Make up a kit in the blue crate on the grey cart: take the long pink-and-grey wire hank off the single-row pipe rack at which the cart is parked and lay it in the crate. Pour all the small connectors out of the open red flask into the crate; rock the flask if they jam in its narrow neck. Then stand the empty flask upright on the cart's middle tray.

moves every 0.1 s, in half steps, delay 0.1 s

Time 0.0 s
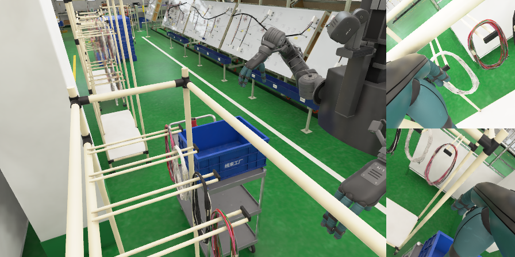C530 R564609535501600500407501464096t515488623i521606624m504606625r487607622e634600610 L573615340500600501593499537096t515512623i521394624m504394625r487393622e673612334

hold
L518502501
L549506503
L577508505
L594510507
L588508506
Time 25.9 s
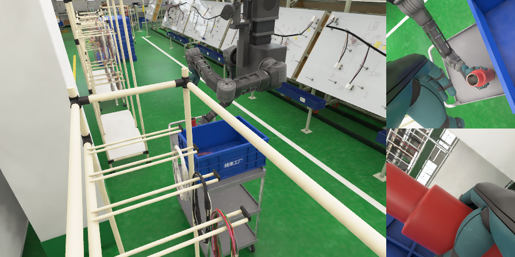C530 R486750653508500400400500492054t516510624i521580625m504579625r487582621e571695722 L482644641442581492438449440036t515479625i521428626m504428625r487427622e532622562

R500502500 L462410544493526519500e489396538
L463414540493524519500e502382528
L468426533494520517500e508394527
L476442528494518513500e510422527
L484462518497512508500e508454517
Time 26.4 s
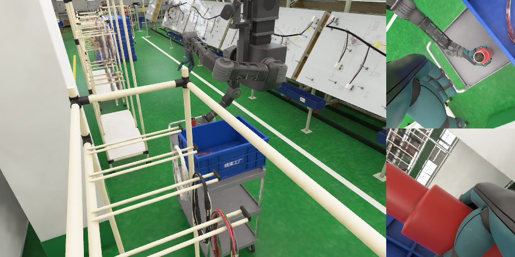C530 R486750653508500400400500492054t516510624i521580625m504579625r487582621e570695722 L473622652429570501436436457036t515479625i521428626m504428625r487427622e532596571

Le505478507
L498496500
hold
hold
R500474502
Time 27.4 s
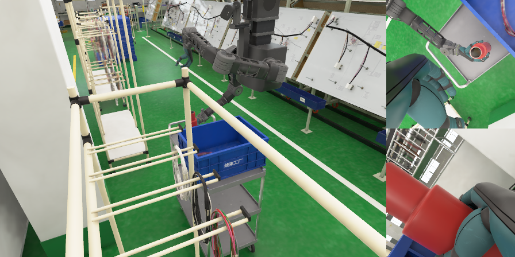C530 R485732654515500401401500485054t515510624i520580625m504579625r487582621e574691734 L471619653427568503437434460036t515479625i521428626m504428625r487427622e532593572

R484396504500476502500e460470572
R484396504500476502500e453470569
R484396504500476500500t500533494r501493499e448466562
R484398502500476500500e443466556
R488398490498474502500e436466545
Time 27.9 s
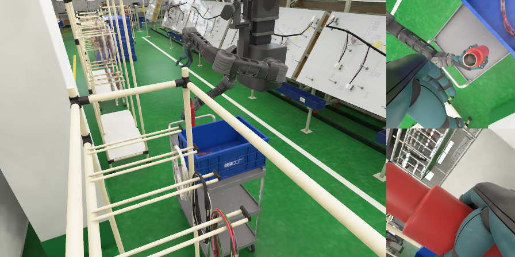C530 R482706655536500407407500464054t514510624i520580625m504579625r487582621e562683751 L471619653427568503437434460036t515479625i521428626m504428625r487427622e532593572

R493402477500472502500
R500410458500468500500
R506418441500466500500
R514432425500466502500
R519442417500466502500
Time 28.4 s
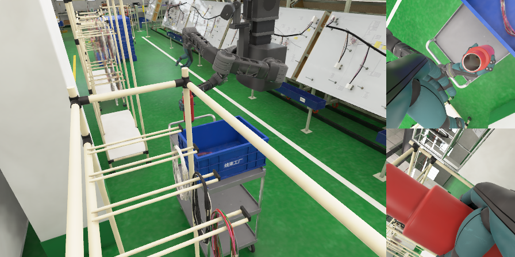C530 R483684643560500420420499440054t514511624i520580625m504579625r487582621e542678753 L471619653427568503437434460036t515479625i521428626m504428625r487427622e532593572

R519452417500468502500
R517458421500472502500t503533494i500482498e431502451
R515466435500478502500e444500457
R511474452500484500500
R507486475500490500500
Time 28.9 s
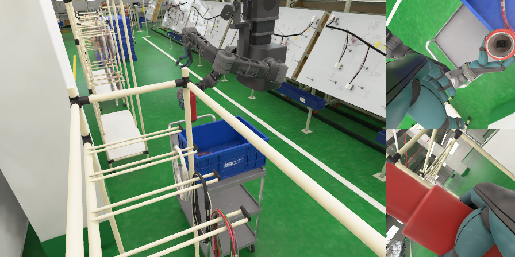C530 R488674626577500436436498423054t514511624i520580625m504579625r487582621e526679742 L471619653427568503437434460036t515479625i521428626m504428625r487427622e532593572

R503494490
hold
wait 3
R498498500
R496498501
hold
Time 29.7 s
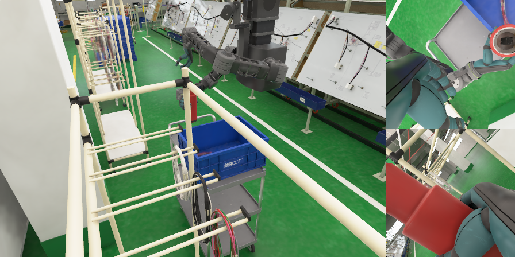C530 R488674625578500437437498422054t515511624i520580625m504579625r487582621e525679741 L471619653427568503437434460036t515479625i521428626m504428625r487427622e532593572

hold
hold
R508508483510502497500
R517516463521502493500
R528524442533502489500
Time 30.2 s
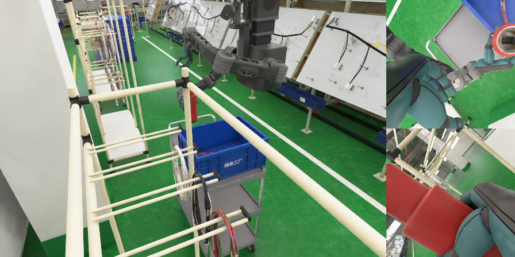C530 R489676621577503437437505423054t515511624i520580625m504580625r487582621e523678741 L471619653427568503437434460036t515479625i521428626m504428625r487427622e532593572

R535528432540502486500
R541532436544504484500
R545530447544506482500
R550526465544506482500
R554522478544506484500
